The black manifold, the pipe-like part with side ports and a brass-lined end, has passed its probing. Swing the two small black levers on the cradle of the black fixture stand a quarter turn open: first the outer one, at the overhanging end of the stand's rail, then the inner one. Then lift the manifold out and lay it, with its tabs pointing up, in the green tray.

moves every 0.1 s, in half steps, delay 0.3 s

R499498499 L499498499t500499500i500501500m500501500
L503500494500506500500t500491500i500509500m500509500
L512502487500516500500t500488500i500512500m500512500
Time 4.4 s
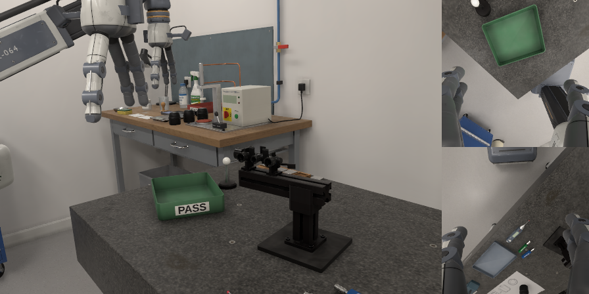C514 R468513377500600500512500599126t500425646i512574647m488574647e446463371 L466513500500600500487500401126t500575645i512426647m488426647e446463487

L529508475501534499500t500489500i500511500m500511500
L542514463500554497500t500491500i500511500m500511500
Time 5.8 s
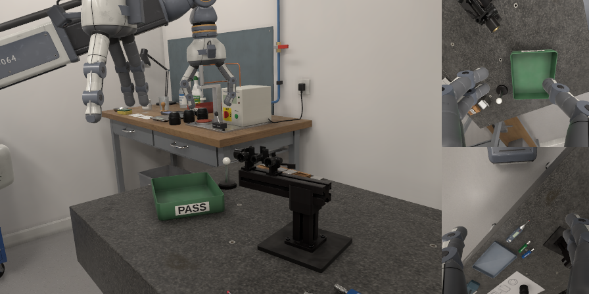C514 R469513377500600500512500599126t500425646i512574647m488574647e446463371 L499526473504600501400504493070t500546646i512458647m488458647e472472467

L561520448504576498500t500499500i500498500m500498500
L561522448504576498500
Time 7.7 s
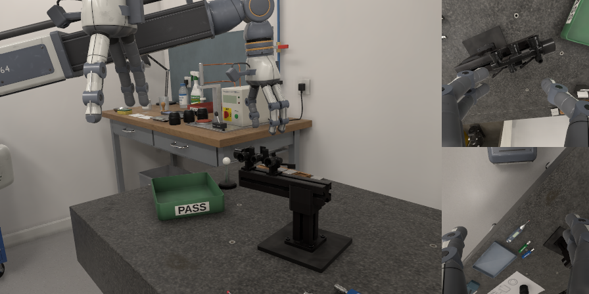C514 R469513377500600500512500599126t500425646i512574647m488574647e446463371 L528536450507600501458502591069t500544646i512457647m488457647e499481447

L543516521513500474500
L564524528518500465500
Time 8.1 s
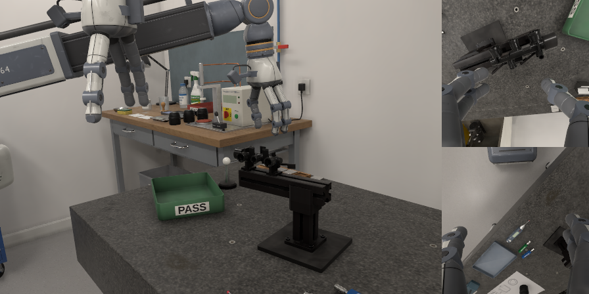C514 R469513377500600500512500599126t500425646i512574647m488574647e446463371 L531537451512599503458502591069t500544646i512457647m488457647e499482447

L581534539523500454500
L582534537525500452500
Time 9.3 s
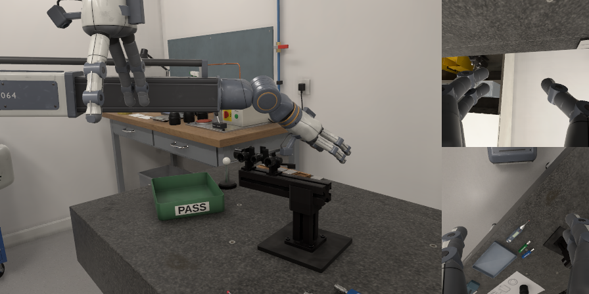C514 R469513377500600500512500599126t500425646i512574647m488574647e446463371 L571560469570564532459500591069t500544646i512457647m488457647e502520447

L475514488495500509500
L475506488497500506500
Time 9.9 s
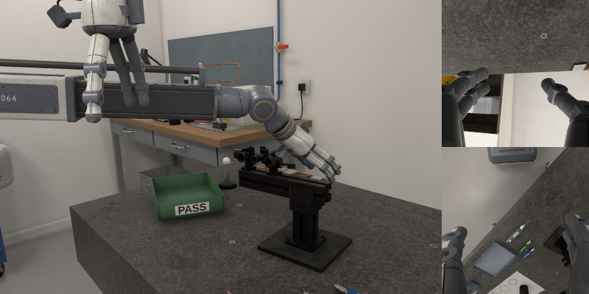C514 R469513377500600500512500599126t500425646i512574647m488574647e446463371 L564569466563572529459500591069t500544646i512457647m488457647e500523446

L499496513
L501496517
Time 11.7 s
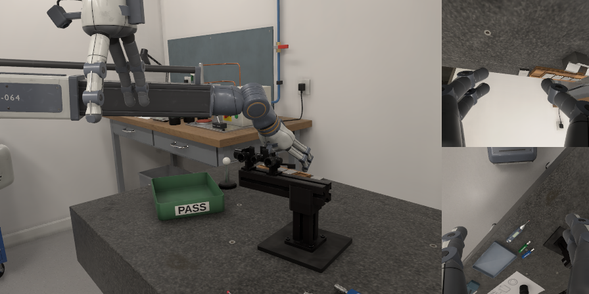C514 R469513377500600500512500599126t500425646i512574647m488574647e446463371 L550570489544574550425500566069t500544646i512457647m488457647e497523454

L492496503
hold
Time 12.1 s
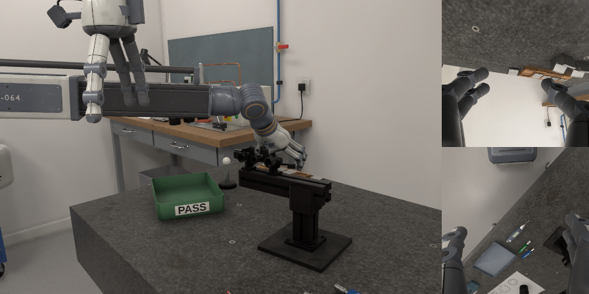C514 R469513376500600500512500599126t500425646i512574647m488574647e446463371 L546570492540574554420499560069t500544646i512457647m488457647e497523454

L503496497499506499500
L513494495499510499500
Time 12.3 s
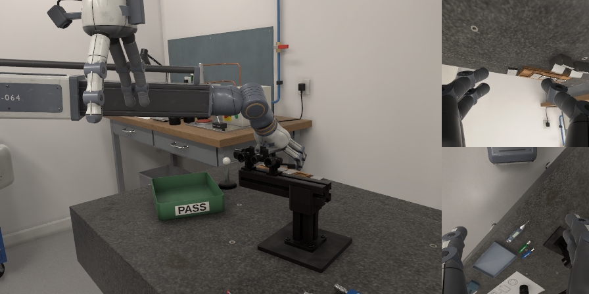C514 R469514377500600500512500599126t500425646i512574647m488574647e446463371 L546570492539574555419499559069t500544646i512457647m488457647e497523454

L526488489500516497500
L539482481503520494500
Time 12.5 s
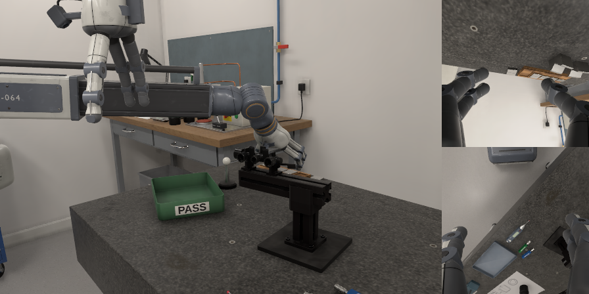C514 R469513377500600500512500599126t500425646i512574647m488574647e446463371 L546570492539574555419499559069t500544646i512457647m488457647e497523454

L548472471507522490500
L553462462512524487500
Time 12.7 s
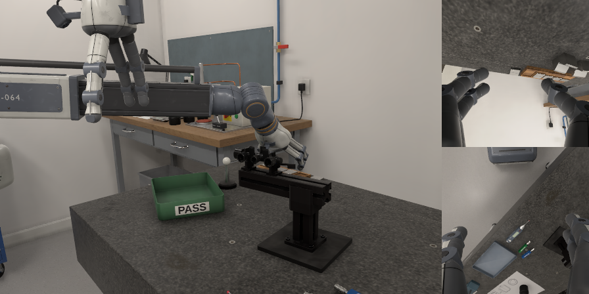C514 R469513377500600500512500599126t500425646i512574647m488574647e446463371 L548570491542574553422500562069t500544646i512457647m488457647e497523455

L557454455515524484500
L558452448516524482500
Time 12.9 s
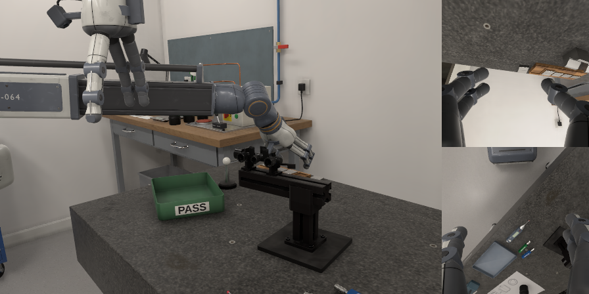C514 R469513377500600500512500599126t500425646i512574647m488574647e446463371 L553568489547573550426501568069t500544646i512457647m488457647e498522454

L555456442512526484500
L549464434509532487500
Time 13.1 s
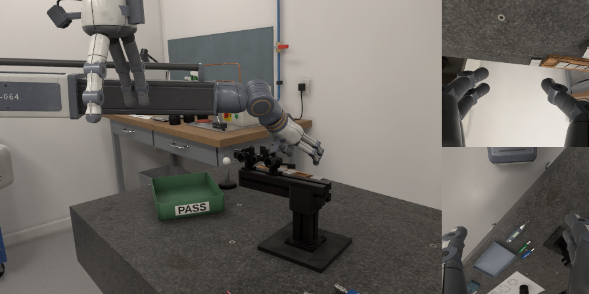C514 R469513377500600500512500599126t500425646i512574647m488574647e446463371 L560563484557566549434501575069t500544646i512457647m488457647e500521450

L543472429505538491500
L538478423504542493500
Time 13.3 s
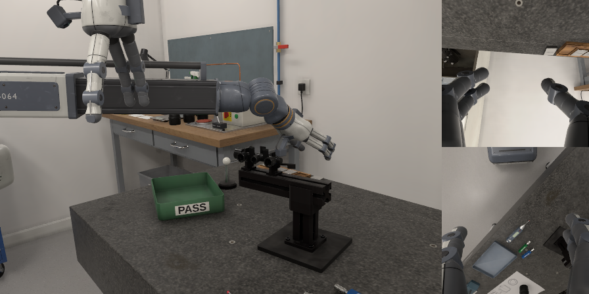C514 R469513377500600500512500599126t500425646i512574647m488574647e446463371 L565559479562562548439501579069t500544646i512457647m488457647e501521448

L533480422501540493500
L529484424501536493500
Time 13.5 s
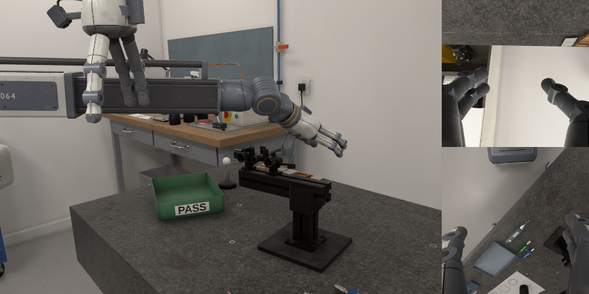C514 R469513377500600500512500599126t500425646i512574647m488574647e446463371 L571556473570558542448500586069t500544646i512457647m488457647e502520445

L519494428500526497500
L507504436501516501500
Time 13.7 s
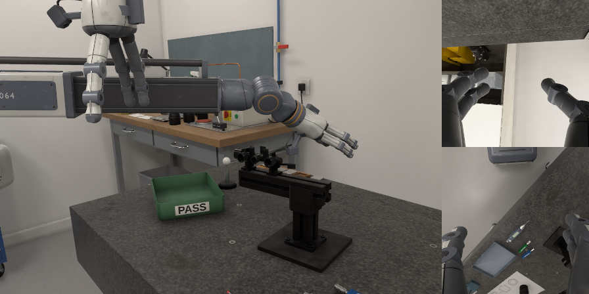C514 R469513377500600500512500599126t500425646i512574647m488574647e446463371 L575554464577556532462500592069t500544646i512457647m488457647e502519443

L498514449499508504500
L493520466499504504500
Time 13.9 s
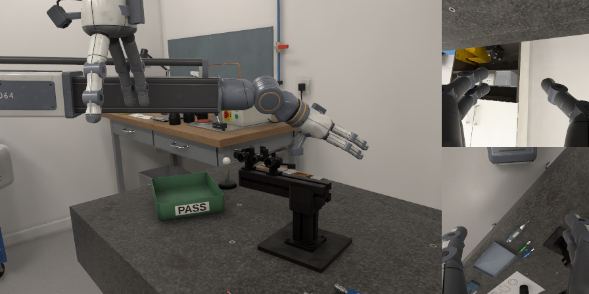C514 R469513377500600500512500599126t500425646i512574647m488574647e446463371 L578553456581554523473501596069t500544646i512457647m488457647e503519441

L492526485
L493524496499500501500
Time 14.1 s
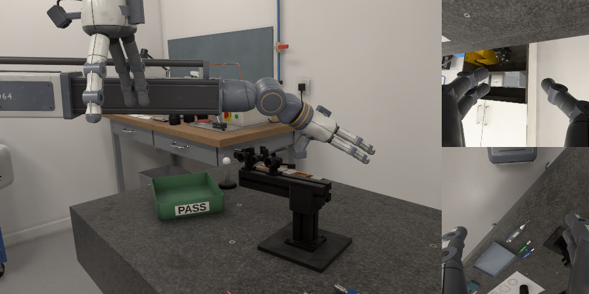C514 R469513377500600500512500599126t500425646i512574647m488574647e446463371 L579554450581555519477500597069t500544646i512457647m488457647e503519438

L494516503
L498508509
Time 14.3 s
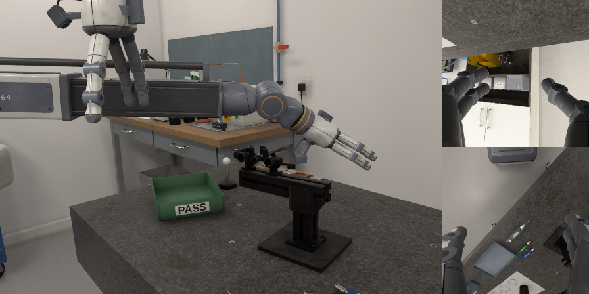C514 R469513377500600500512500599126t500425646i512574647m488574647e446463371 L578557447581556518478500598069t500544646i512457647m488457647e503521436

L501502511501500499500
L502496513501500496500
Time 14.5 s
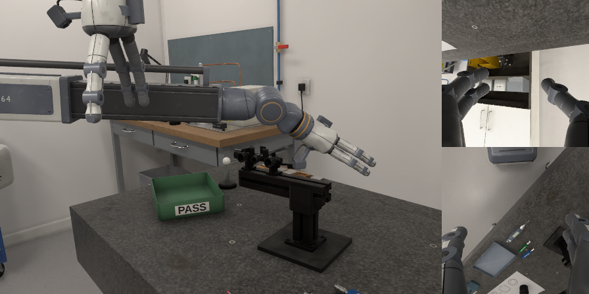C514 R469513377500600500512500599126t500425646i512574647m488574647e446463371 L578560447580557518478501597069t500544646i512457647m488457647e503523435

L501492514501500496500
L501492517501500496500
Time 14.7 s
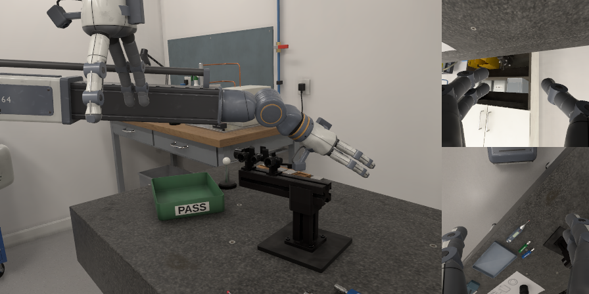C514 R469513376500600500512500599126t500425646i512574647m488574647e446463371 L578561448580557518478501597069t500544646i512457647m488457647e503524436

L498494520500498497500
L496496526501494499500
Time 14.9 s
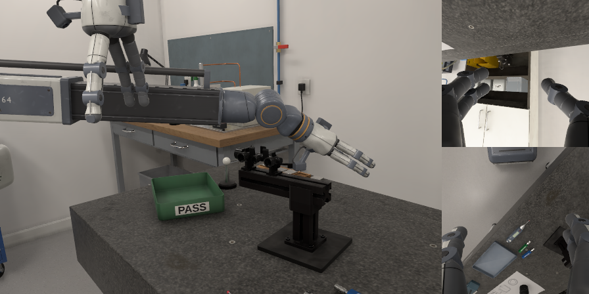C514 R469513376500600500512500599126t500425646i512574647m488574647e446463371 L578560449581556519477501597069t500544646i512457647m488457647e503524436

L492496533500488500500
L486498539499482501500
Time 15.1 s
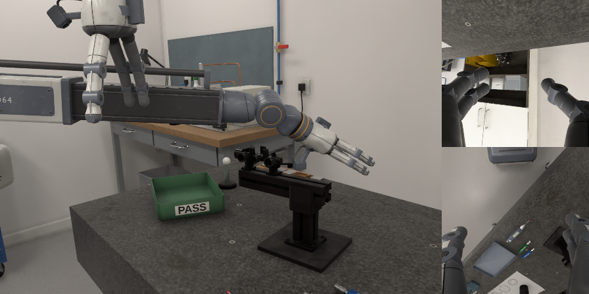C514 R469513376500600500512500599126t500425646i512574647m488574647e446463371 L578560451581555520476501597069t500544646i512457647m488457647e503525438

L482498543499478501500
L479498543500474500500
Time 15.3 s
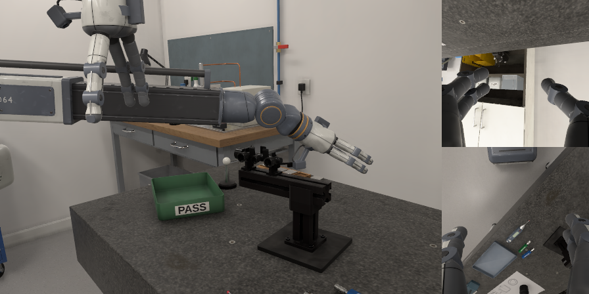C514 R469513376500600500512500599126t500425646i512574647m488574647e446463371 L578560454581554522473500596069t500544646i512457647m488457647e503525439

L477496544500472500500
L474496544500472500500
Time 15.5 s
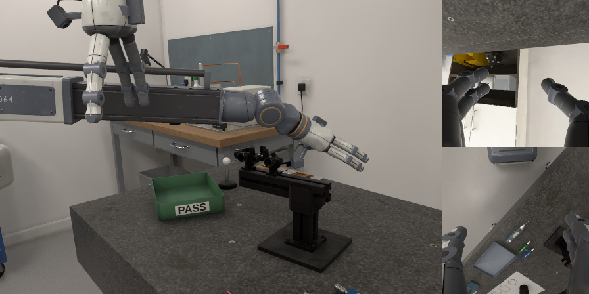C514 R469513377500600500512500599126t500425646i512574647m488574647e446463371 L577560458579555528466501594069t500544646i512457647m488457647e503525440

L472496542500472500500
L471496541500470500500
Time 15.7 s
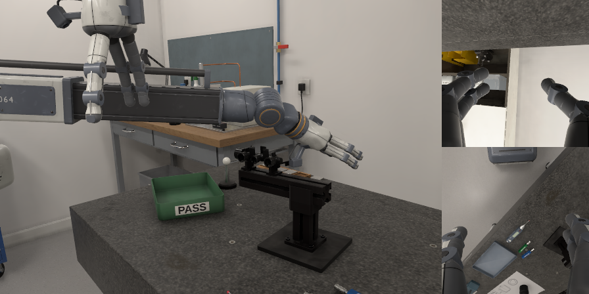C514 R469513377500600500512500599126t500425646i512574647m488574647e446463371 L575560463576555535458501591069t500544646i512457647m488457647e503524440

L470498535501472501500
L472498531501476501500
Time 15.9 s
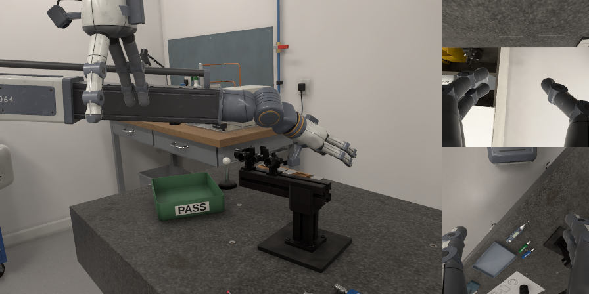C514 R469513377500600500512500599126t500425646i512574647m488574647e446463371 L571560469571556544447501585069t500544646i512457647m488457647e503524440

L473498524500480500500
L475496521500482500500
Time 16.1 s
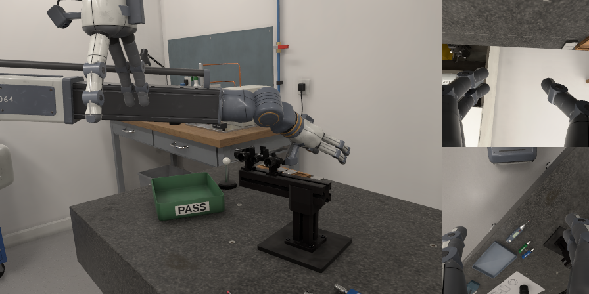C514 R469513376500600500512500599126t500425646i512574647m488574647e446463371 L569560472567556550440501580069t500544646i512457647m488457647e503524440

L478496518500484500500
L481496515500486500500
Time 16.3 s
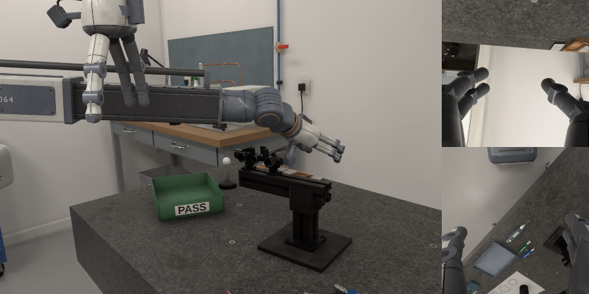C514 R469513376500600500512500599126t500425646i512574647m488574647e446463371 L567561475562556555434501575069t500544646i512457647m488457647e503524440

L482496511501488501500
L486496506501492501500
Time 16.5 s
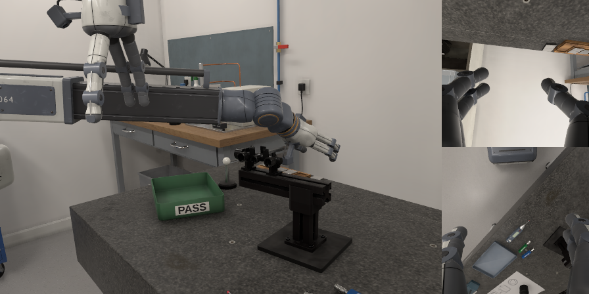C514 R469513377500600500512500599126t500425646i512574647m488574647e446463371 L564561477559556559429501570069t500544646i512457647m488457647e503524440

hold
L494496500
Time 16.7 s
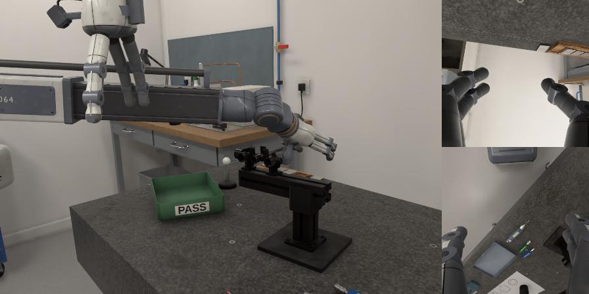C514 R469513376500600500512500599126t500425646i512574647m488574647e446463371 L563561479556556561425501567069t500544646i512457647m488457647e503524440

hold
hold
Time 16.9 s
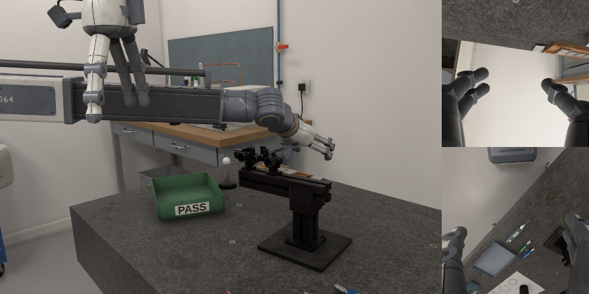C514 R469514377500600500512500599126t500425646i512574647m488574647e446463371 L562561480553556564423500564069t500544646i512457647m488457647e503524440

L501496496499506499500
L505492494500510497500
L514484491501514496500
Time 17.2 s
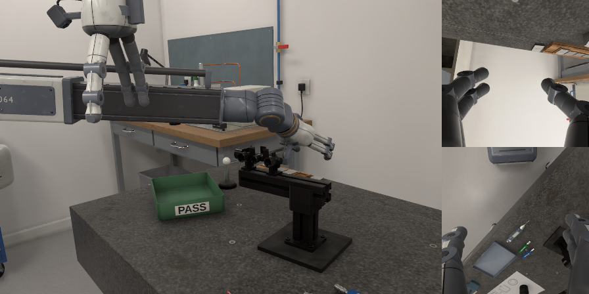C514 R469513377500600500512500599126t500425646i512574647m488574647e446463371 L562561480553556564423500564069t500544646i512457647m488457647e503524439

L521478489501516496500
L522464490503518497500
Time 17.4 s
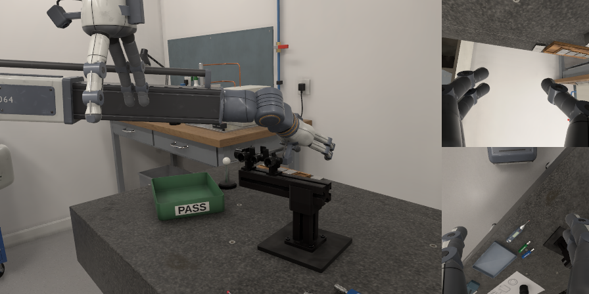C514 R469513377500600500512500599126t500425646i512574647m488574647e446463371 L562560480554556563424501565069t500544646i512457647m488457647e503524440

L515452492503516500500
L497444489503518511500
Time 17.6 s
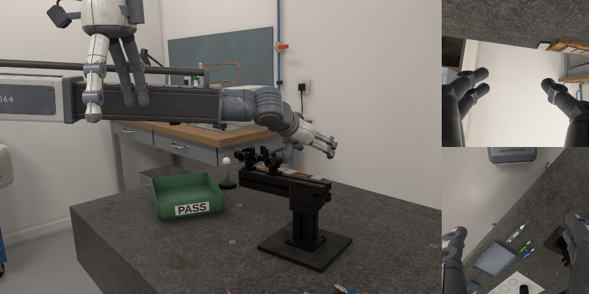C514 R469513377500600500512500599126t500425646i512574647m488574647e446463371 L565558478559554560428501570069t500544646i512457647m488457647e503523440

L476444481504522525500
L455448472506528544500
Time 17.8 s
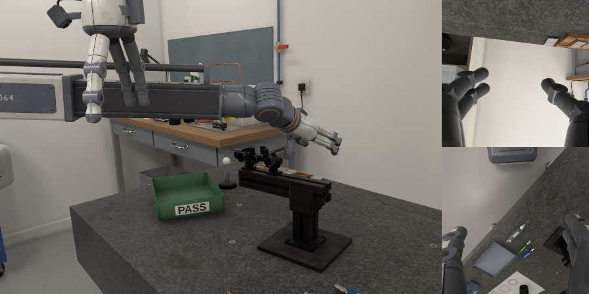C514 R469513377500600500512500599126t500425646i512574647m488574647e446463371 L566555478562554557432501573069t500544646i512457647m488457647e503522441

L439456466507536555500
L432462462506542559500
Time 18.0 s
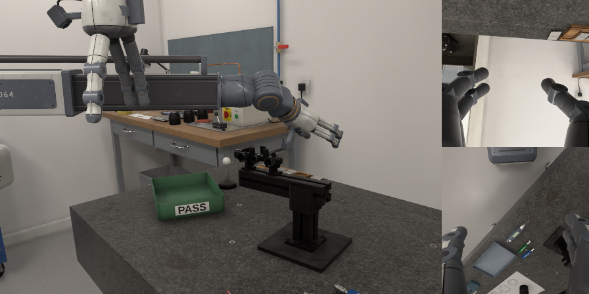C514 R469513377500600500512500599126t500425646i512574647m488574647e446463371 L566550476563556554436497577069t500544646i512457647m488457647e502517441

L430464461503544559500
L432466462500548557500
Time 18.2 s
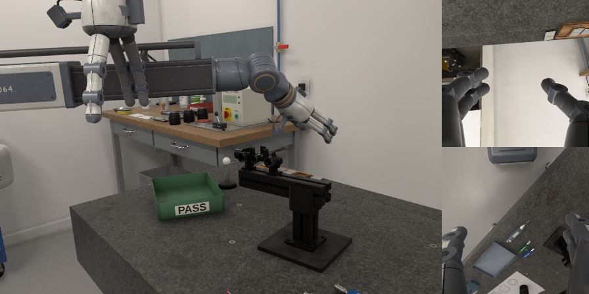C514 R469513377500600500512500599126t500425646i512574647m488574647e446463371 L561546473558565549446485583069t500544646i512457647m488457647e500509441

L432472462495550555500
L432480462494554554500
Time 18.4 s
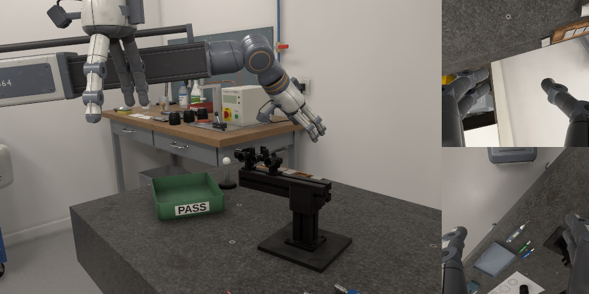C514 R469513377500600500512500599126t500425646i512574647m488574647e446463371 L554542469550575542464474590069t500544646i512457647m488457647e498501441

L430488461491556551500
L432492462487556547500
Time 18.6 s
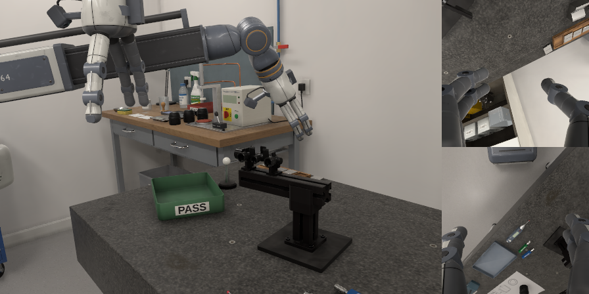C514 R469513376500600500512500599126t500425646i512574647m488574647e446463371 L547539465542584534486469594069t500544646i512457647m488457647e496493442

L432494462484558545500
L435496465482556540500
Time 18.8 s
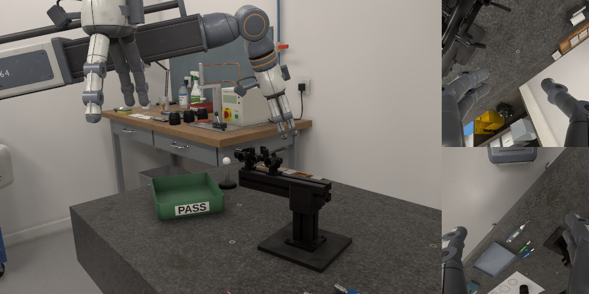C514 R469513377500600500512500599126t500425646i512574647m488574647e446463371 L540538461531592525510470595069t500544646i512457647m488457647e496488443

L440498467482552535500
L452496475484540526500
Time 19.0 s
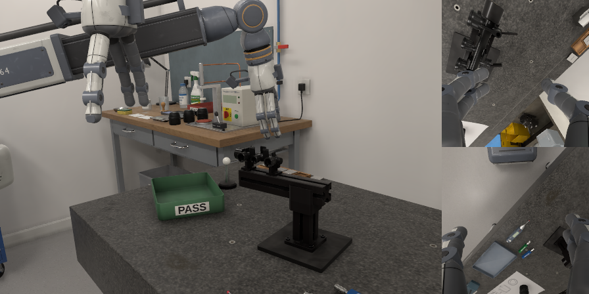C514 R469513377500600500512500599126t500425646i512574647m488574647e446463371 L533538457520597516533478592069t500544646i512457647m488457647e495485444

L468496484488528516500
L483498492495514509500
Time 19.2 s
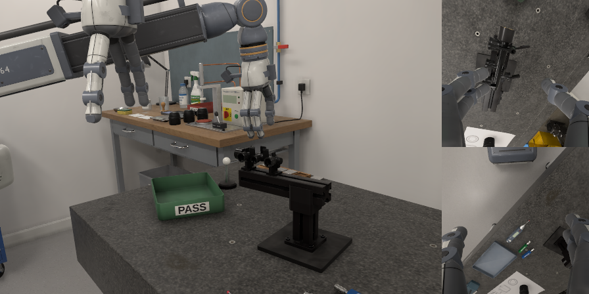C514 R469513377500600500512500599126t500425646i512574647m488574647e446463371 L526538453509599507553489584069t500544646i512457647m488457647e495483446

L493498496
L497498497499500501500
